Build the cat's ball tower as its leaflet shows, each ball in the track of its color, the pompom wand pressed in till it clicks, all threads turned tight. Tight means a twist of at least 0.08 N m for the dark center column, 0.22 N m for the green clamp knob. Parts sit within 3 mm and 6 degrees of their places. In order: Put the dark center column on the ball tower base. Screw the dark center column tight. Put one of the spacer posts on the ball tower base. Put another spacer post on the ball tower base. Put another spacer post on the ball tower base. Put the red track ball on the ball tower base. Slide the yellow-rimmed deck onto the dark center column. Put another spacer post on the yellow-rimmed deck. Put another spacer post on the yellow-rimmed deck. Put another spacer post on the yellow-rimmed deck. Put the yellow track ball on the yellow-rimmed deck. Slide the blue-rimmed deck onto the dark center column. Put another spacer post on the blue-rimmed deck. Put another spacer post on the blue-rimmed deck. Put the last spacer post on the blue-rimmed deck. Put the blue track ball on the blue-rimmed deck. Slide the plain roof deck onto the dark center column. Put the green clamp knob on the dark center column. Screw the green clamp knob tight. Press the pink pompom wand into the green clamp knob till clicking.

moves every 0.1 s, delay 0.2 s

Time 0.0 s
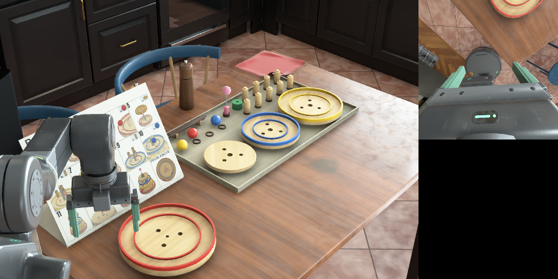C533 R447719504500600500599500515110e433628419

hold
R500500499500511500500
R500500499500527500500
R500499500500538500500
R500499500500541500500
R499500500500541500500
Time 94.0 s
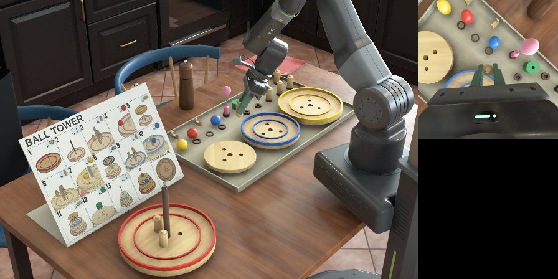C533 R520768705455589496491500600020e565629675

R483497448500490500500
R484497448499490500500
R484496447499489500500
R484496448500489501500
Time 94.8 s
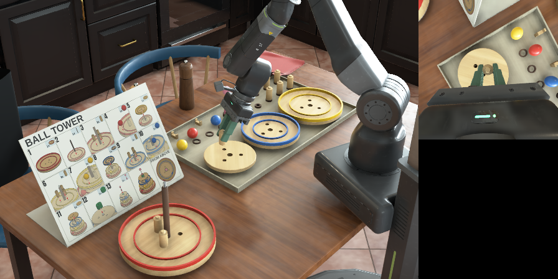C533 R507765659458589482460500592020e555624650

R484496448500489500500
R484496448499490501500
R485496448499490501500
R485496448500489500500
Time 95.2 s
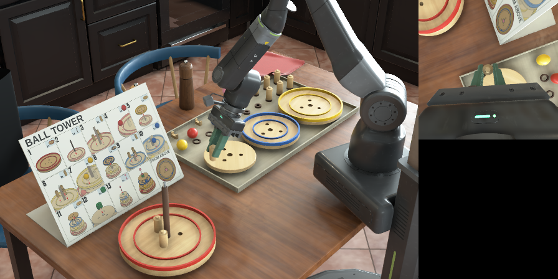C533 R500764637462589476447500585020e551623636

R485497448500489500500
R485497448499489500500
R484496449499490500500
R484496449500490500500
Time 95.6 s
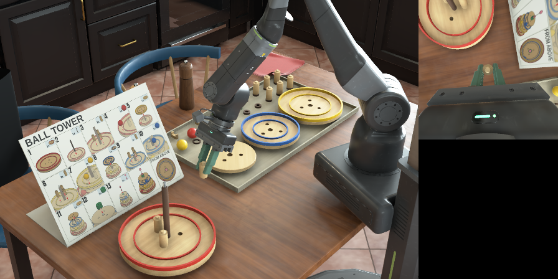C533 R493763614466589470434500575020e549624623

R485497449500490501500
R485497449499489501500
R485496449499489500500
R485498450500490500500
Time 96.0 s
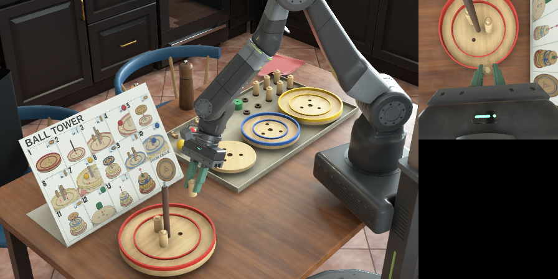C533 R487762592471589466423500564020e548626610

R488508457500490500500
R491518468499489501500
R495523483499492501500
R499520495
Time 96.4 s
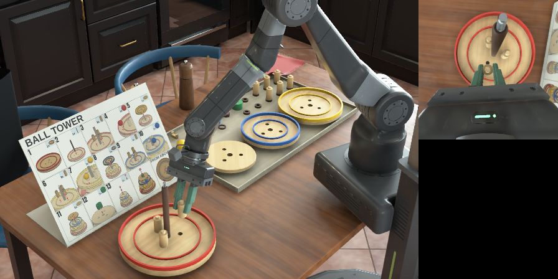C533 R481764572477589461414500551020e545630599

R501511501500499500500
R501503502
hold
hold
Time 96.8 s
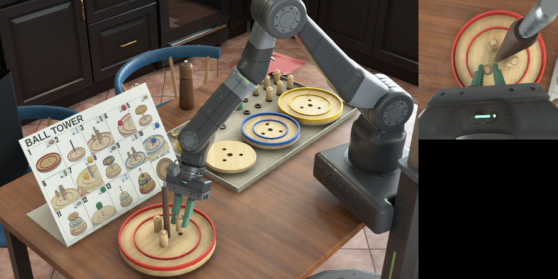C533 R480771569479589460411500546020e539637596

hold
hold
R501500501
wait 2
R501499501
hold
R501500501
R500504501499500500500
R500507501
R500508500
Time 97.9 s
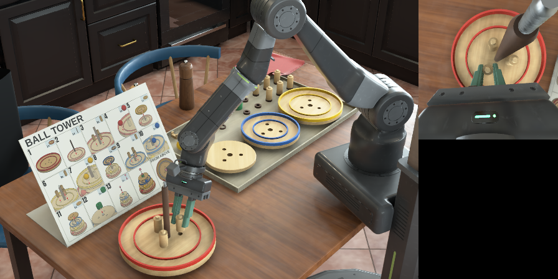C533 R480771569479589460411500546020e539637596

R500507500
R501504501
hold
hold
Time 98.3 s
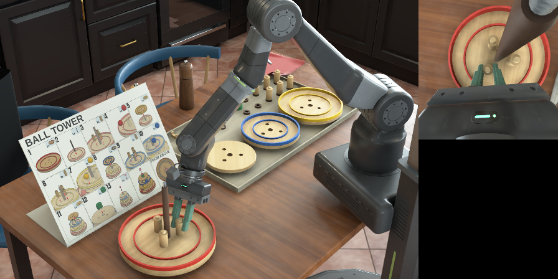C533 R480775569479589459411501546020e537639596

R501500501500500500510
hold
hold
hold
R500500500
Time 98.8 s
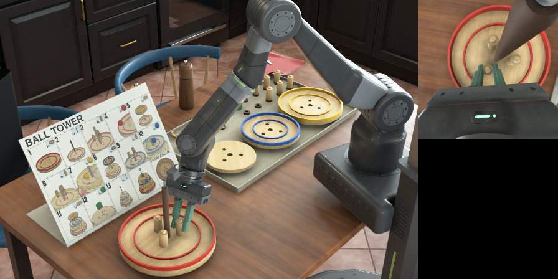C533 R480775569479589459411500546022e537639596

hold
R501497500
R501485501
R501472502500500500516
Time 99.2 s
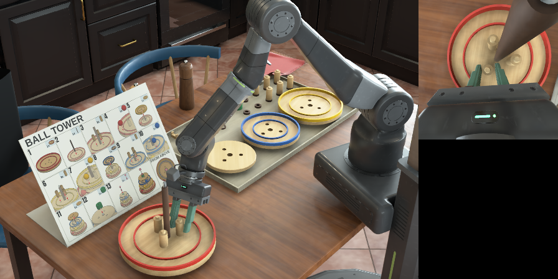C533 R480775569479589459411501546030e536639596

R502467511502500499500
R502469523503500499500
R502477539504500498500
R503486551504500497500
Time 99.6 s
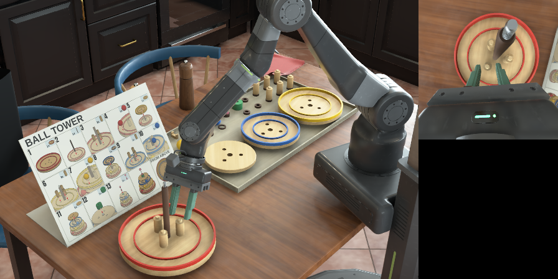C533 R480764572480590461411500546044e542633598

R503491557504500497500
R503491557505500498500
R503491557505500498500
R504491557505500498500
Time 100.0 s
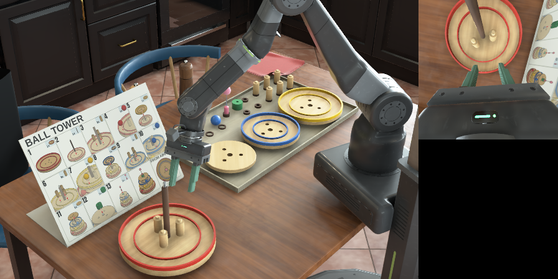C533 R481758594483592466411501546046e545628608

R504491557505500497500
R504491556505500497500
R503491556505500498500
R503491556505500498500
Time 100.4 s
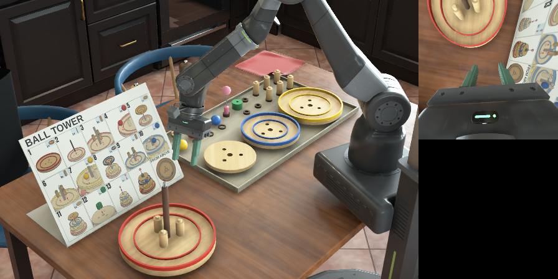C533 R482754618487595472411501546046e547625620

R504491556505500498500
R504491557505500497500
R504491557505500497500
R503491556505501498500
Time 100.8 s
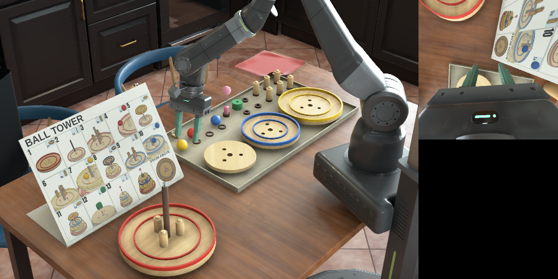C533 R483750643489597479411501546046e548625630

R503490556505500498500
R504490556505500498500
R504492556506500497500
R504498554506500497500
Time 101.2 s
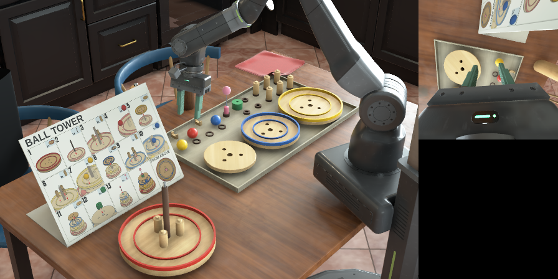C533 R483746667493599485411501546046e548626640

R503515545506500497500
R503533534506500497500
R502546519506500498500
R502549507505500498500
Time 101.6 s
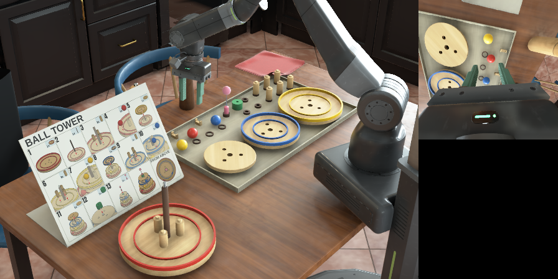C533 R484750689498600493411501546046e546631650

R502541500504500499500
R501528498
R502513499501500500500
R501504499
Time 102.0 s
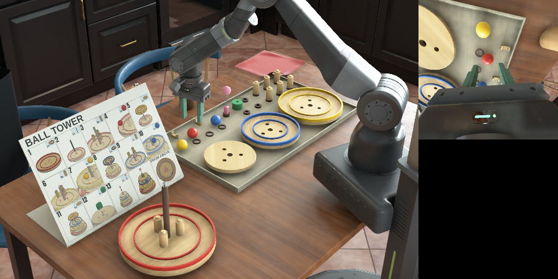C533 R484768692500600499411501546046e536642654

R501500499
R501499499
hold
hold
R501499499
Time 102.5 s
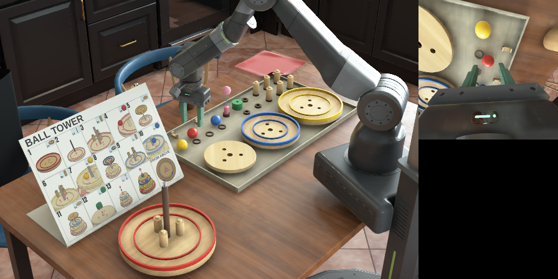C533 R485771692500600500411500546046e535644654

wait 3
R501512498
R501524498
R501526499
R501518500
R501509500
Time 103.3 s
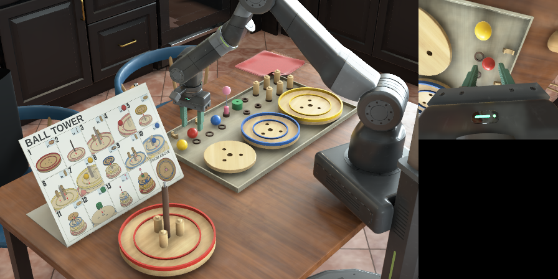C533 R485776691501600500411501546046e532647655

hold
hold
R501498499500500501460
R501499499500500501460
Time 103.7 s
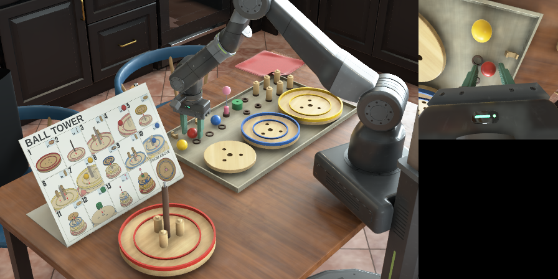C533 R485781691501600500411501546046e530650656

R501499500500500500460
hold
R501499500500500500460
hold
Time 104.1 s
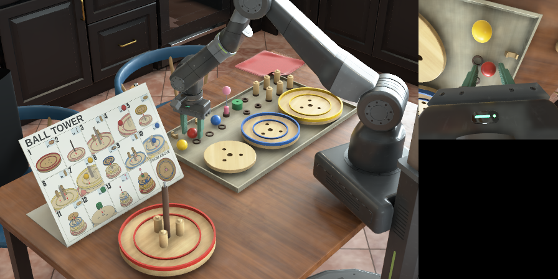C533 R485781691500600500411500546041e530650656

R501497499
R501488499
R501476499
R502462499
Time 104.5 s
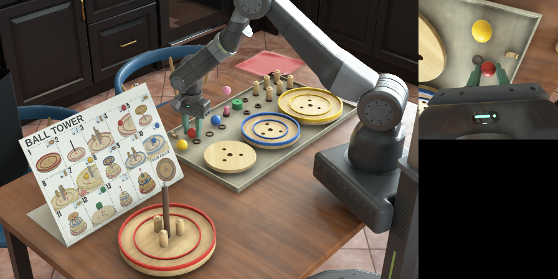C533 R485780691500600500411500546033e531650656

R502454496500499500500
R501457482
R499467466500498500500
R498482453
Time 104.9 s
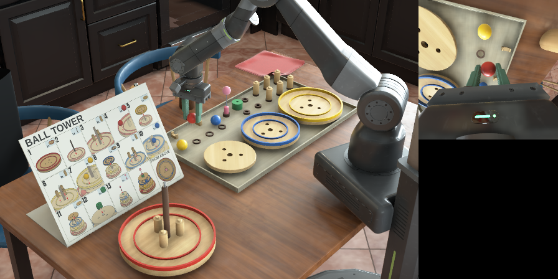C533 R485764690500600500411500546033e537641653

R499496447500499499500
R499502445500499499500
R499502445499498500500
R499501444
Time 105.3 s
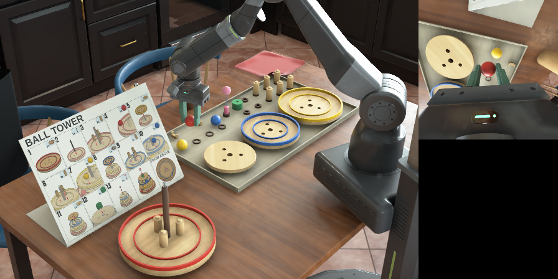C533 R484759670501600501410500544033e541633641

R499502444499499501500
R499503444500499500500
R499502445500498500500
R498502445
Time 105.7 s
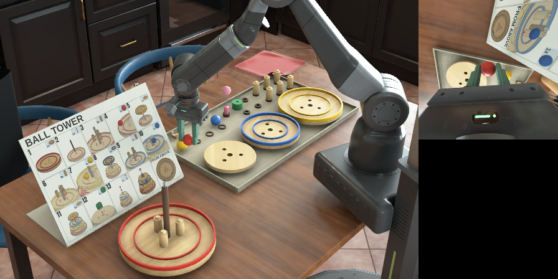C533 R483760646500600500409500542033e541631628

R499502445499499500500
R499502444499499500500
R499502444499498500500
R499502445
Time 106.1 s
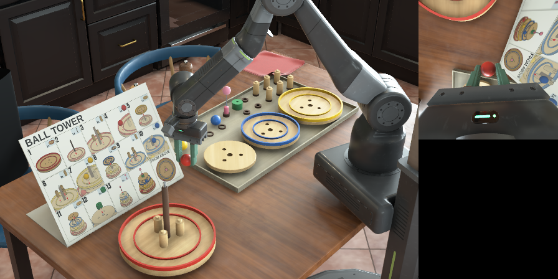C533 R483761622500600500408500540033e541630615

R499504447500499500500
R499512454500499500500
R499521464499498500500
R499524480
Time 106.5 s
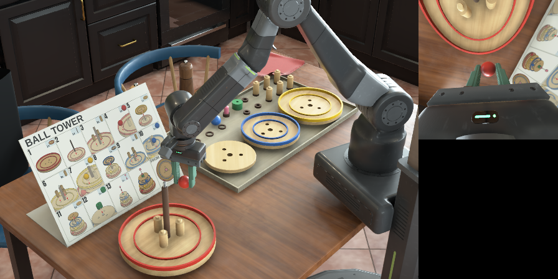C533 R483763598501600501408500538033e542632601

R500522494
R501513501
hold
hold
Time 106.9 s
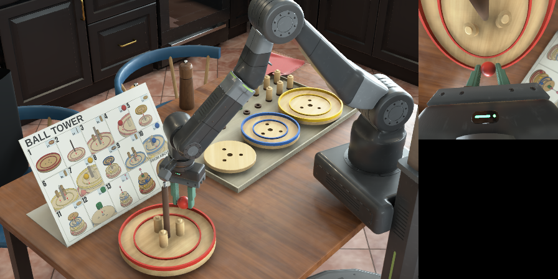C533 R482772591501600500407501537033e538639594

hold
hold
hold
R500500501
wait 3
R501503501
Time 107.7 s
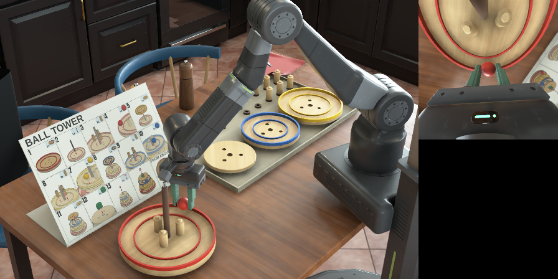C533 R482773591501600500407501537033e537639594

R500507501
R500508501
R500506501
R501503501
hold
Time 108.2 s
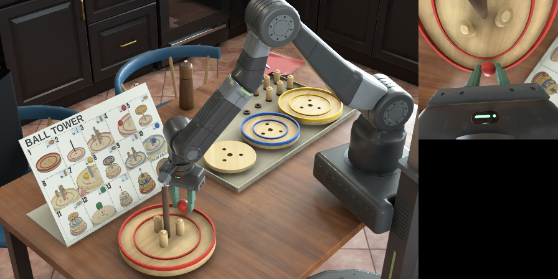C533 R482775591501600500407501537033e536641594

R501500500
hold
hold
hold
R501499501500500500510
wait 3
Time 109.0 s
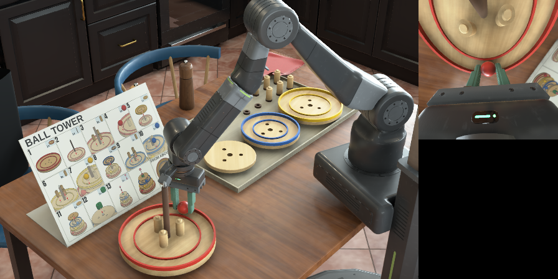C533 R482776591501600500407501537033e535642594

hold
hold
R500492500500500501511
R500479500
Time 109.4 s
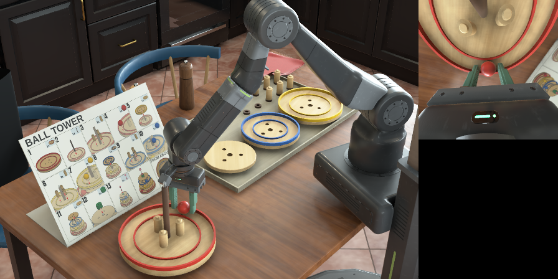C533 R482776591501600500407501537043e535642594

R505471507500499500500
R512473519500498499500
R519482532500498499500
R524492542500497499500
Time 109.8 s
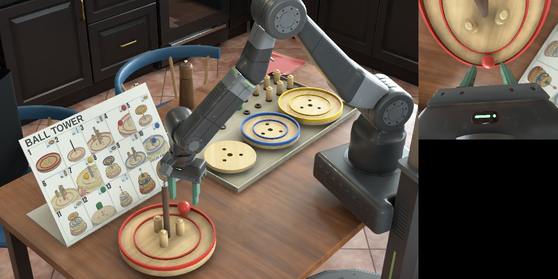C533 R483768593500600500407500536054e539637596

R527499547500497500500
R528501549500497500500
R529501548500497499500
R529501548500497499500
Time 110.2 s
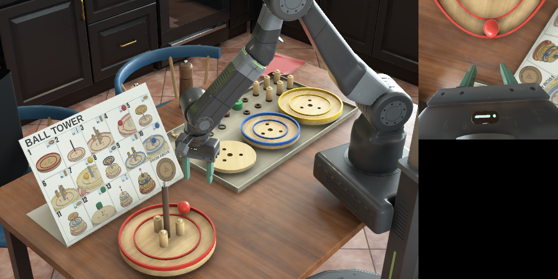C533 R493765611501600499405501532054e544630605

R528500548501497500500
R528500549501497500500
R528500548500497499500
R528501548500497499500
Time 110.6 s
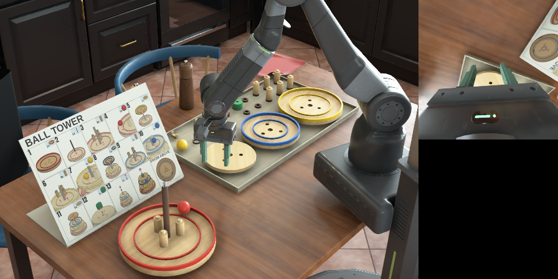C533 R505765632501600499404501528054e546626617

R529501548501497499500
R529501548501497499500
R528500548500498500500
R528500548500498500500
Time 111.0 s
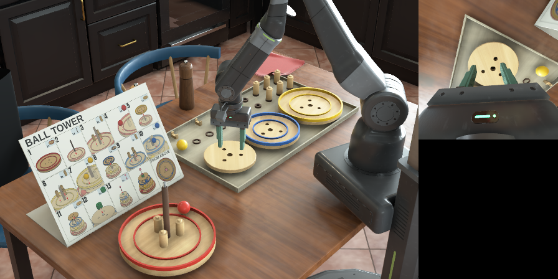C533 R516766653503600499403503523054e549624630

R528500548501497499500
R528501548501497499500
R528501548501497500500
R529500548501497500500
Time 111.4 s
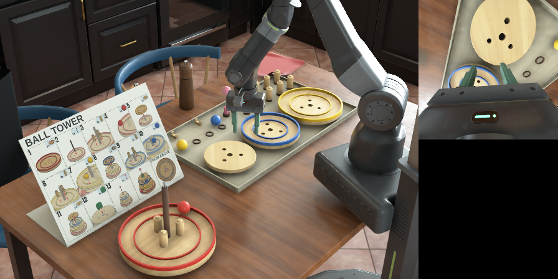C533 R528766674503600499402503519054e553624645

R529500548500497499500
R528501548500497499500
R528501548501497499500
R528500548501497499500
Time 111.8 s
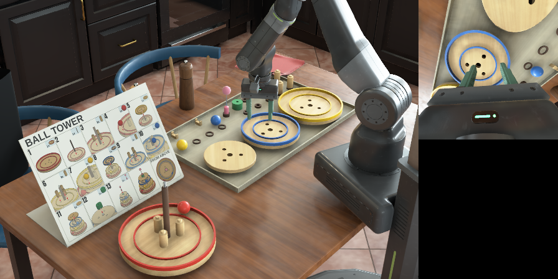C533 R540767695504600499401504515054e559625659

R528500548501497499500
R528500548501497499500
R528500547500497499500
R528500546500497500500
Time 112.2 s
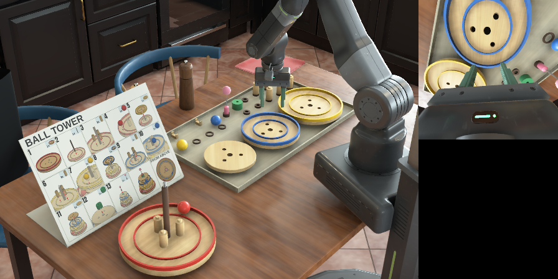C533 R551767716505600499401505511054e565628672

R523504538
R515509525501499499500
R507509512501499499500
R502504504
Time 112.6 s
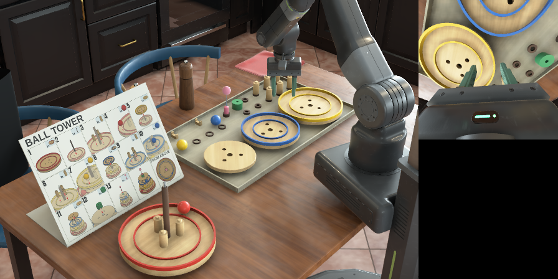C533 R561769734505600499400505507054e572632684

hold
hold
hold
hold
R500499498
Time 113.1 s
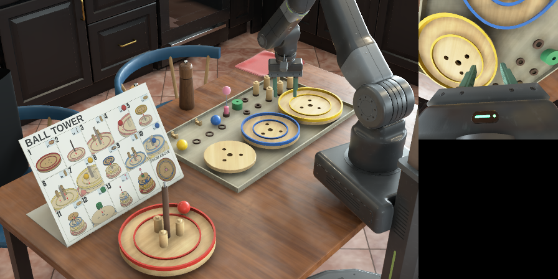C533 R562770736505600500400505506054e572635687

hold
hold
R500500499
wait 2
R500510499
R499520499
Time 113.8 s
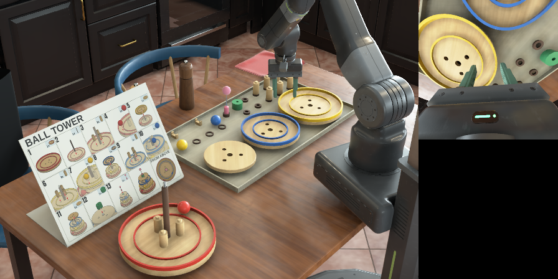C533 R562771736505600500400505506054e572634687

R499521500
R500514499
R501507499
hold
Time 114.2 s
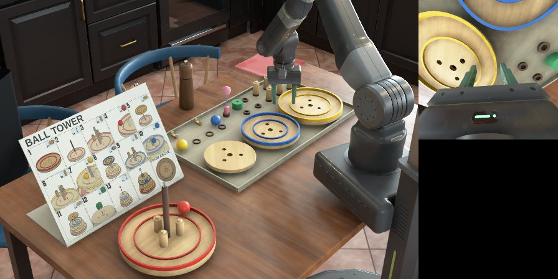C533 R562778736505600500400505506054e569639690

hold
R501500499500500500460
R501500499500500500460
R501500499500500500460
hold
R500500499500500501460
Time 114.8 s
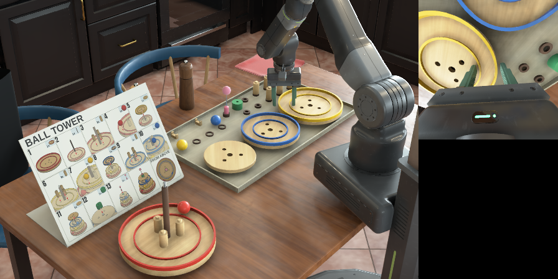C533 R562779736506600500400506506054e569640691

R500500500500500501490
R500495500500500500490
R500485500500500500490
R500476499
R501472499
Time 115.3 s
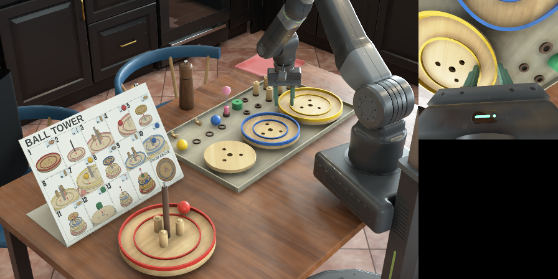C533 R562778736506600499400506507042e569640691

R500473498500501499500
R499474498500503499500
R496478492500504499500
R490484483500505499500
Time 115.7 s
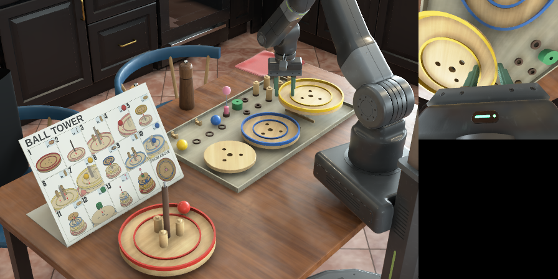C533 R562768736505600500400505507042e573633685

R485489477500505499500
R484490475500505499500
R484491475500505500500
R484491474500505500500
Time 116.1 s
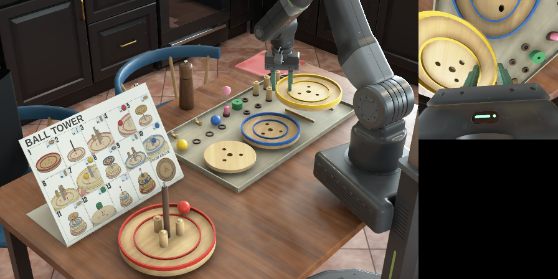C533 R558761730505600499401505515042e573628678

R484491475499505499500
R484491474499505499500
R484492475500505499500
R484492474500505499500
